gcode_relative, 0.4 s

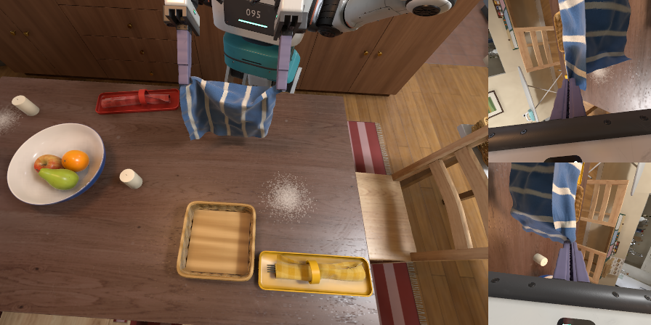R 494 -62 332, 75 23 -62, 59 18 79, 2. L 424 167 332, 75 23 -62, -59 -18 -79, 2. Base. Camera 845 215 754, -41 -13 -90, -34 94 2

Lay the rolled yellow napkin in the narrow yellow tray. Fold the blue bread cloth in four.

T1 G91 G1 X-14.7 Y-5.9 Z-17.1 A-0.7 B1.9 C0.0 S0.0
T2 G91 G1 X-15.0 Y-2.5 Z-17.0 A-0.8 B1.9 C0.0 S0.0
